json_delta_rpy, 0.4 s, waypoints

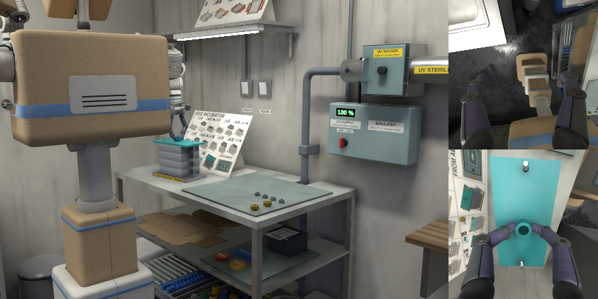R 369 -500 181, -13 -1 -99, -22 98 2, 22, tips 0 -19 146, 0 20 146. L 431 124 398, 1 0 -100, -1 -100 0, 126, tips 0 75 146, 0 -74 147. Base. Camera -1263 429 458, 80 -58 -18, -59 -81 -1

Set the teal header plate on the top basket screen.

{"right": {"position": {"x": -0.6, "y": 0.1, "z": -1.1}, "rotation": {"roll": 0.1, "pitch": 0.1, "yaw": 0.0}, "grip": 0.34, "thumb": {"thumb_x": 0.0, "thumb_y": -11.1, "thumb_z": 0.0}, "index": {"index_x": 0.0, "index_y": 10.0, "index_z": 0.0}}, "left": {"position": {"x": -0.1, "y": -0.2, "z": -0.1}, "rotation": {"roll": 0.0, "pitch": 0.1, "yaw": 0.0}}, "base": {"forward": 0.1, "left": 0.0, "turn_left": 0.0}}
